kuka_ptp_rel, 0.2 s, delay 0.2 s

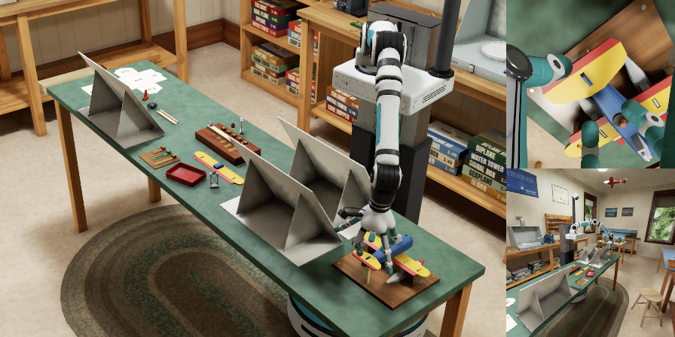R joints -38 68 62 -5 55 -131, 588 392 144, 0 -10 -100, -99 15 -1, 60, tips 0 -38 146, 104 -34 137, 23 30 146, -23 30 147, -107 -35 134. Torso joints 868. Base. Camera 1962 1235 1395, -61 -58 -53, -69 72 0

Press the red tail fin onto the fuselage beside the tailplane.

PTP_REL {A1 0.00, A2 -0.02, A3 0.05, A4 0.00, A5 -0.03, A6 0.00}
GRIP(60.2)
SET_index({index_x 2.1, index_y -0.5, index_z -1.7})
SET_little({little_x -0.9, little_y 0.0, little_z -1.0})
